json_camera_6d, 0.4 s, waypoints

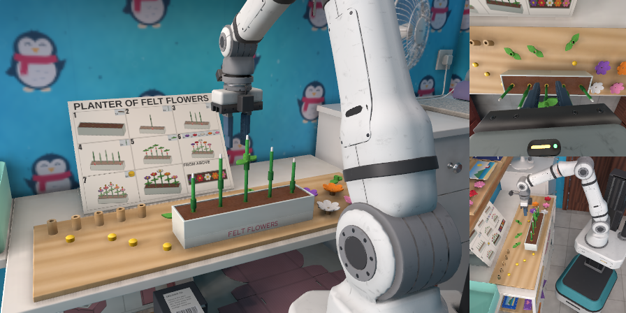R 4 -37 919, -2 95 31, 85 -15 50, 31. Base. Camera 454, 1 -95 -31
{"arm": {"position": [0.004, -0.037, 0.919], "rotation": [-0.523, -0.273, 0.808, 0.852, -0.148, 0.502], "gripper": 0.031}, "base": [0.000, 0.000, 0.000]}

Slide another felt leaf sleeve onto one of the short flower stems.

{"arm": {"position": [0.027, 0.022, 1.017], "rotation": [-0.061, -0.313, 0.948, 0.998, 0.000, 0.064], "gripper": 0.031}, "base": [0.000, 0.000, 0.000]}
